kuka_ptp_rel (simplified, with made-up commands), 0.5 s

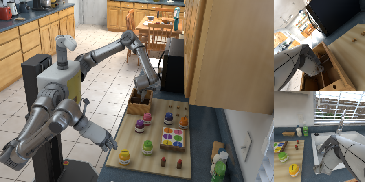R joints 3 77 43 97 -96 90 -141, 487 -540 224, 24 44 -86, 88 -47 0, 31, tips 13 18 134, 17 83 135, 7 47 81, -11 43 72. L joints 122 33 -119 90 -67 100 -27, 540 127 94, -6 14 -99, 5 -99 -15, 0, tips 17 -43 134, 18 -56 136, 7 -49 67, -11 -47 60. Torso joints 645. Base. Camera 706 -1369 907, -12 89 -45, 98 16 6

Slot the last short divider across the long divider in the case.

R: GRIP(31.2)
L: PTP_REL {A1 -1.95, A2 -1.55, A3 -1.36, A4 0.35, A5 -0.57, A6 -2.74, A7 1.73}
L: SET_thumb({thumb_x -0.4, thumb_y 3.8, thumb_z 3.6})
L: SET_index({index_x -1.3, index_y -4.6, index_z 4.2})
